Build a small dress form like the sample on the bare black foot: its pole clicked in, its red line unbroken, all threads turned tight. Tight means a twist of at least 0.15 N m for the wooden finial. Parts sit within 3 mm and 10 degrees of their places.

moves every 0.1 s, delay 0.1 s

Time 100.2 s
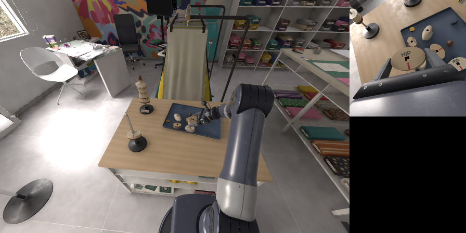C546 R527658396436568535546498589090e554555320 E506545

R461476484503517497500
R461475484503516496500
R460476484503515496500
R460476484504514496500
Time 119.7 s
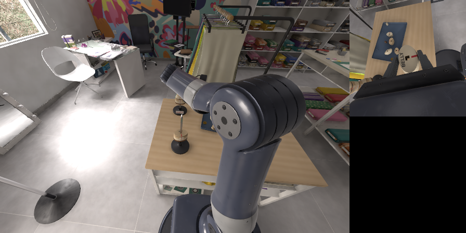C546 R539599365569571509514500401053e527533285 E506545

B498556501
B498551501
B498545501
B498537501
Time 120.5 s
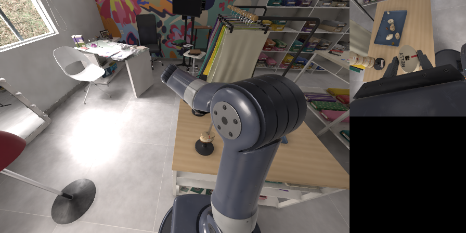C546 R539599365569571509513500401053e531533285 E506545

hold
hold
hold
hold
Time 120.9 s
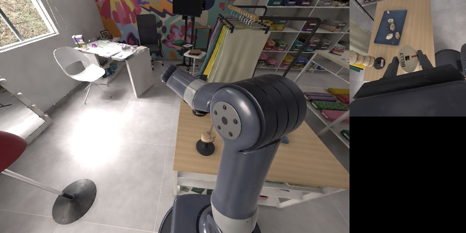C546 R539599365569571509514500401053e531533285 E506545

hold
R501501499
R501511499
R501522499
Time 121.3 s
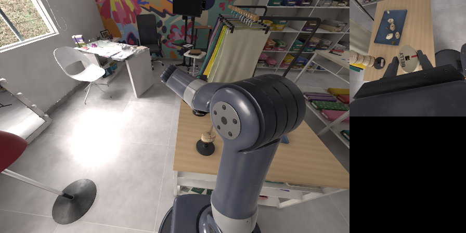C546 R539600365569571509513500401053e530533285 E506545

R500525499
R500520499
R501511499
R501504499
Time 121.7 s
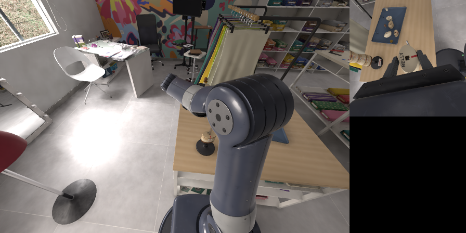C546 R539609365570571509514500401053e529534288 E506545

hold
hold
hold
R514499500
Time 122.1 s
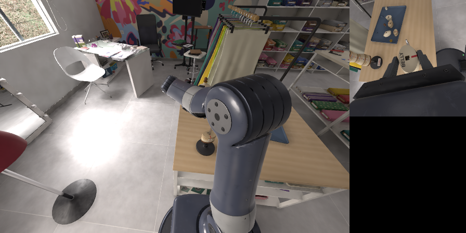C546 R539610365569571509514500401053e529534288 E506545

R527500502
R535501503
R537503503500501500500
R530507502
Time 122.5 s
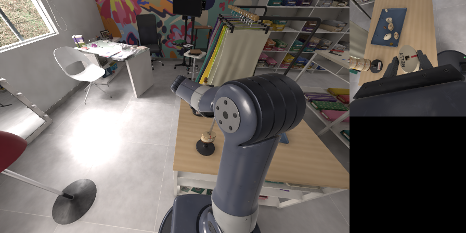C546 R552611366569572509513500401053e534533287 E506545

R520511501
R510513500
R503513499
R500515499
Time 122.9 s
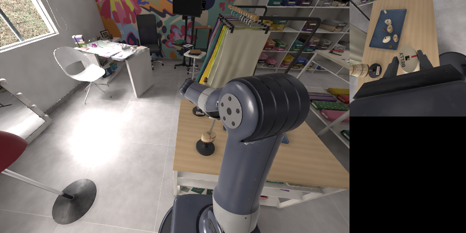C546 R558616366570571509513500401053e535534289 E506545

R500517499
R500521499
R500526499
R501535499
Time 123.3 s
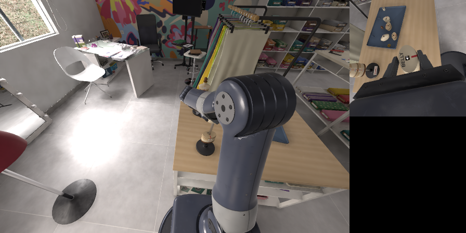C546 R558626367570571509513500401053e534536294 E506545

R500543499
R500546499500500501500
R500546498
R500539498
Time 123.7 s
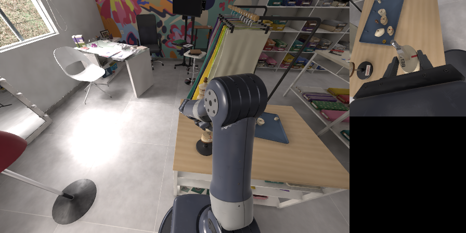C546 R558648367569571509513500401053e531542304 E506545

R500531498
R501522498
R501514498
R500507498
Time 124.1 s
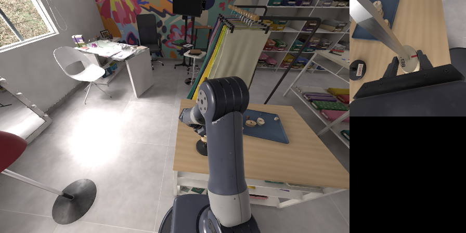C546 R558656367569571509513501401053e529547311 E506545

hold
hold
R501503498499500501518
hold
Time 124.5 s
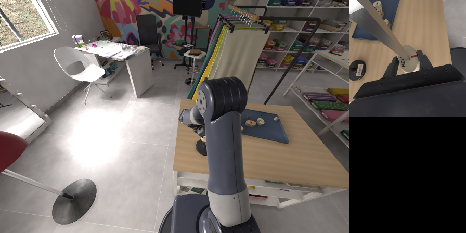C546 R558656367570571510513501401056e529547311 E506545

hold
hold
R498497500
R488492498
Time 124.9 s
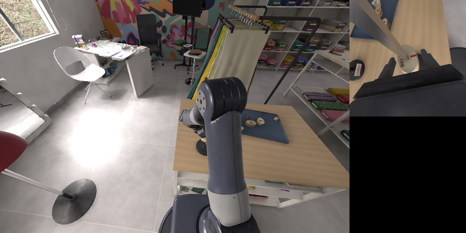C546 R557656366569572509513500401071e529547311 E506545

R478486496
R476476495502500501500
R482468496504500502500
R502462500507499502500
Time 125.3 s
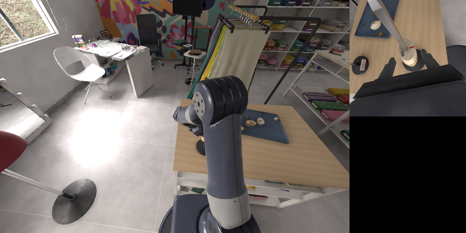C546 R548647365568572512513504401071e527543304 E506545

R522459504510497503513
R532459510511492503500
R535460514511488501500
R536464518511487499500
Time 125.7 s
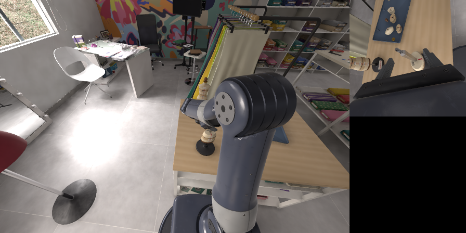C546 R562627371562571533526522406084e536533288 E506545

R538467522510487498500
R539472527508488496500
R539478530507488495500
R539487533504487494500
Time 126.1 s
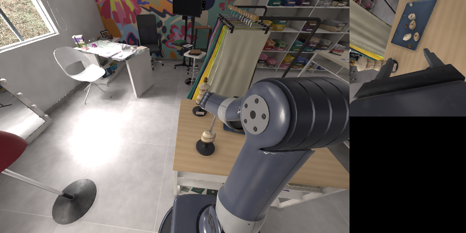C546 R577617381559563550542530414084e543531282 E506545

R540495535502487492500
R539507536500487492500
R537517533498486493500
R535526529496485493500
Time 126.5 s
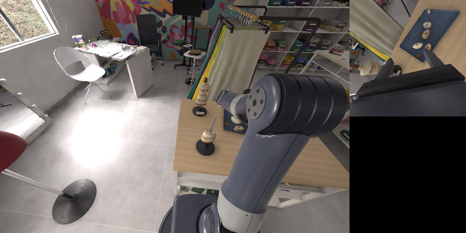C546 R594619396554557562561524425084e550535293 E506545

R532533525494484494500
R530539521493483495500
R528542517493483495500
R526544512493483496500
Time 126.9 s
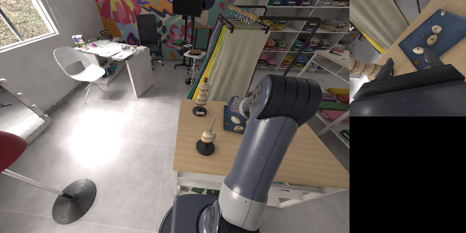C546 R607635406543560568580511441084e560544306 E506545

R525546509494483497500
R525546506494483498500
R524547503494483498500
R523546500495483498500
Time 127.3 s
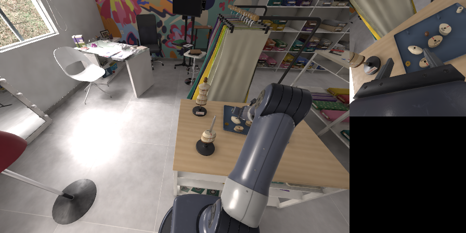C546 R618655409527565571593502463084e574557315 E506545

R522547497496483499500
R521546495497485500500
R519544494497489500500
R515536494497494500500
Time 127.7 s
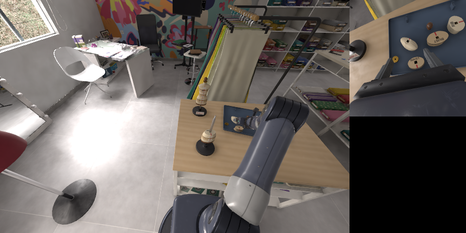C546 R627676407512569571599500484084e588572320 E506545

R509526495498498501500
R504514497
R501504499500501500500
R500500499
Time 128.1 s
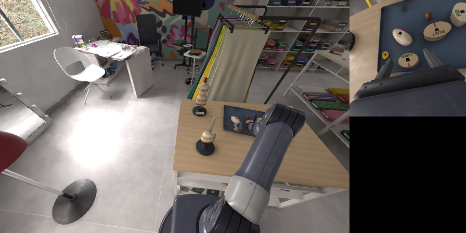C546 R630684406510571570599500486084e591578321 E506545

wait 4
R499499499
hold
R499498499
hold
R499499499
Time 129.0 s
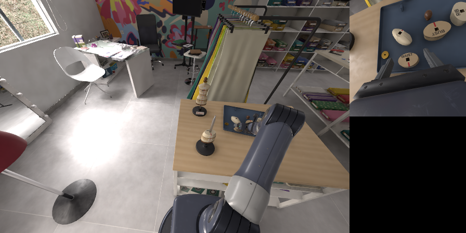C546 R630684406510571570599500485084e591577321 E506545

R499501500
R498508502
R496515504500501500500
R497518503
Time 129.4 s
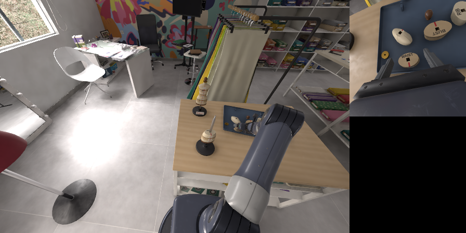C546 R629686407510571570599500485084e591580323 E506545

R499517501
R500511499
R499505499
hold
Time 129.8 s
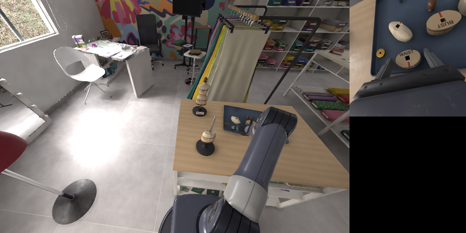C546 R629693408511571570599500485084e592585325 E506545

R500499499
hold
hold
R500499499500500500460
R499499499500500500460
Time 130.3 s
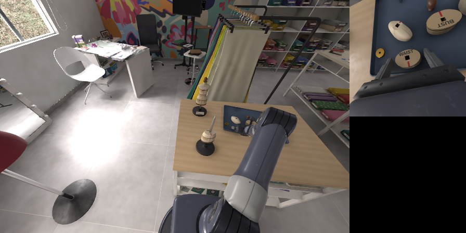C546 R629693408511571570599500485079e592585325 E506545

R499499499500500500460
R500499499500500500460
R500499499500500500490
R500499499500500500490
